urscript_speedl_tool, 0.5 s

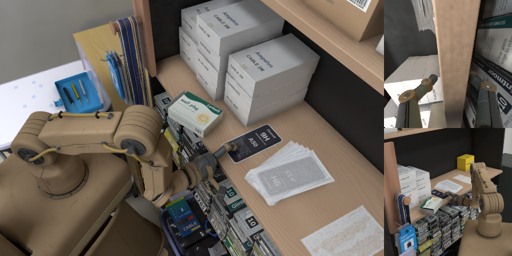R 111 699 484, 82 14 56, -11 99 -8, 36, tips 0 -25 122, 10 25 123, -10 25 123. Camera 1029, 0 78 63, 100 0 0

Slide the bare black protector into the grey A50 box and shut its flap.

speedl(in_tool([0.003, 0.003, 0.013, 0.01, 0.02, 0.01]), a=5)
rq_move(169)
set_thumb([0.000, 0.000, 0.000])
set_index([0.000, 0.000, 0.000])
set_middle([0.000, 0.000, 0.000])
